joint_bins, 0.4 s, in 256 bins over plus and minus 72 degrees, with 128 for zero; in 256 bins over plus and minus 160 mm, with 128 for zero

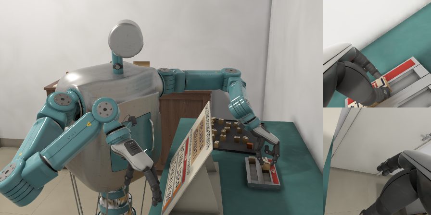R joints 66 51 -35 132 55 -107 55, 468 -239 176, 0 0 -100, 100 0 0, 96, tips 15 -12 123, 21 106 124, 4 106 125. L joints 93 64 -93 117 46 -74 100, 537 308 62, 10 -18 -98, -82 -57 2, 9, tips 15 -29 124, 15 -63 125, 7 -44 63. Torso joints 260. Base. Camera 1032 -710 650, -68 66 -32, 71 71 -3

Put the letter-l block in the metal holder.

128 128 128 128 128 128 128 255 128 128 128 128 128 128 128 128 128 127 127 123 127 124 132 131 0 128 128 128 128 128 128 128 128 128 128 128 128 128
